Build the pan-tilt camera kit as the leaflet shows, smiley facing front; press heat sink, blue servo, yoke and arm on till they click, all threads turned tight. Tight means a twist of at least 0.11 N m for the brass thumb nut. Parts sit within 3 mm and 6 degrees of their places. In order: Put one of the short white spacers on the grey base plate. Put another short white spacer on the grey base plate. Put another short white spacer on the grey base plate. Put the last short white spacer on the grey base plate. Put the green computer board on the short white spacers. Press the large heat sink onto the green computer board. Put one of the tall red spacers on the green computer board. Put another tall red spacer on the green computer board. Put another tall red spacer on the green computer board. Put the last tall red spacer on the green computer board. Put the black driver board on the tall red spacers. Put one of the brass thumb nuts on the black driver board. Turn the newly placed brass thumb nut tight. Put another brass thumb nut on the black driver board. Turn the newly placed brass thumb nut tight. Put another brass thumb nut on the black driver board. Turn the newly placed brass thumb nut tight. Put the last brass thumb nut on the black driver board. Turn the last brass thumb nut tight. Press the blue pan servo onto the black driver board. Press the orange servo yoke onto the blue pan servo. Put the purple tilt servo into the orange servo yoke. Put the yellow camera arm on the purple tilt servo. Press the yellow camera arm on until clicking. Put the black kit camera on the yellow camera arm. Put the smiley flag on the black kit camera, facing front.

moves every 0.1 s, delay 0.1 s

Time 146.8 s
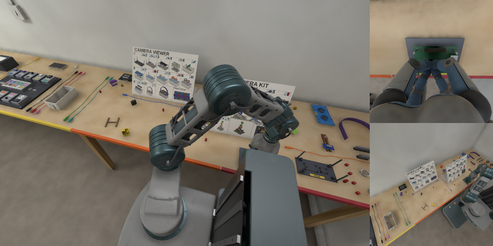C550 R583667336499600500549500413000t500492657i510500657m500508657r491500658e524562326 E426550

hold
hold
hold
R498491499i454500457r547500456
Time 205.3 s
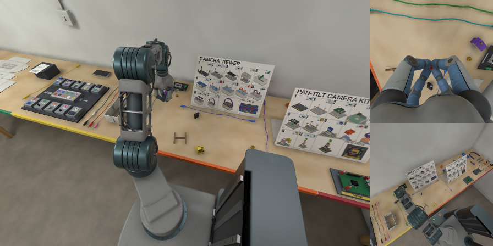C551 R477650415499600501582500557007t500487657i513500657m500513657r487500657e466558348 E426550

R539500457
R538500458499502499500
R538500458
R538499458499502500500
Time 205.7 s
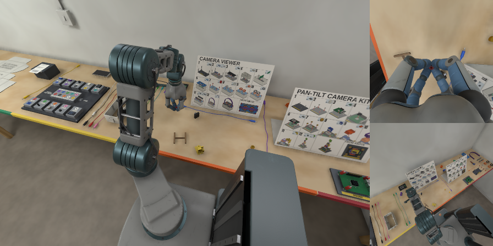C551 R493650397500600501583500555007t500487657i513500657m500513657r487500657e470552336 E426550

R539499458
R539500458499502500500
R538500458
R538500458
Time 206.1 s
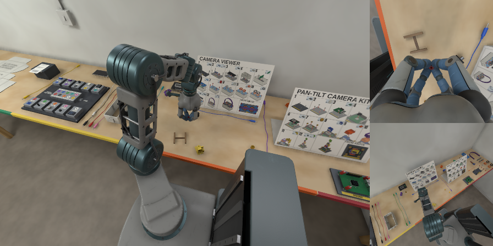C551 R507650381499600500585500553007t500487657i513500657m500513657r487500657e472550329 E426550

R538500458499502500500
R538500458
R538500458499502499500
R538500458
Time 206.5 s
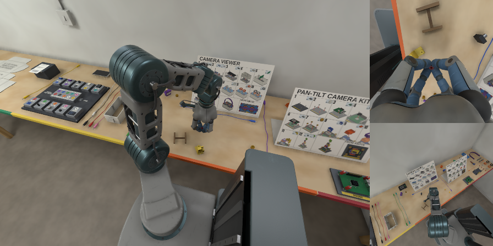C551 R523650364499600500586500552007t500487657i513500657m500513657r487500657e475548323 E426550

R538500459
R536500461500502500500
R533499464
R527499469
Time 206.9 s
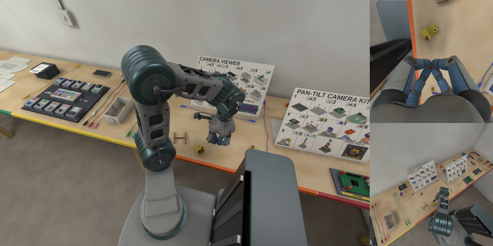C551 R540650345500600501587500550007t500487657i513500657m500513657r487500657e482548321 E426550

R521500477499501500500
R512500487
hold
hold
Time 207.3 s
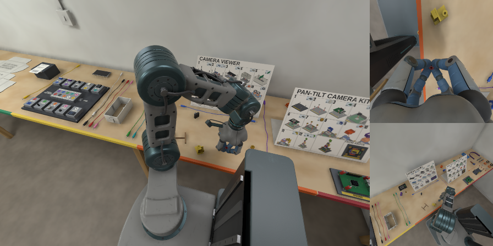C551 R545650338499600500587501549007t500487657i513500657m500513657r487500657e486548321 E426550

hold
hold
B498500500
B494500500
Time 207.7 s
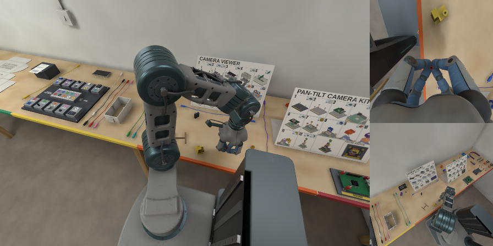C551 R545650338500600500587500549007t500487657i513500657m500513657r487500657e486548321 E426550

B487500500
B479500500
B471500500
B465500500
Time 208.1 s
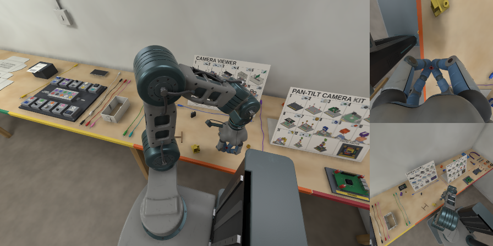C551 R545650338500600500587500549007t500487657i513500657m500513657r487500657e486548321 E426550

B459500500
B453500500
B448500500
B444500499
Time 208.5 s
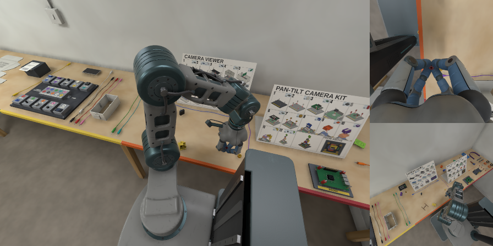C551 R545650338500600500587500549007t500487657i513500657m500513657r487500657e486548321 E426550

B439500499
B435500500
B433500500
B431500500
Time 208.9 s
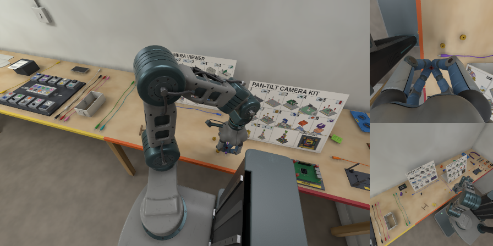C551 R545650338500600500587500549007t500487657i513500657m500513657r487500657e482548322 E426550

B430500500
B429500500
B429500499
B431500499
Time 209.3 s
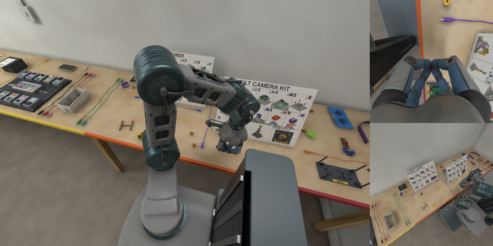C551 R545650338500600500587500549007t500487657i513500657m500513657r487500657e482548322 E426550

B433500500
B435500500
B437500500
B441500500
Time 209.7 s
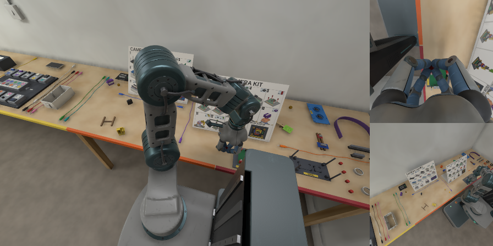C551 R545650338500600500587500549007t500487657i513500657m500513657r487500657e486548321 E426550

B446500500
B452500500
B457500500
B463500500
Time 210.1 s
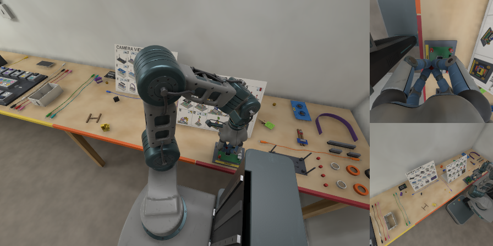C551 R545650338500600500587501549007t500487657i513500657m500513657r487500657e486548321 E426550

B470500500
B477500499
B483500499
B490500500
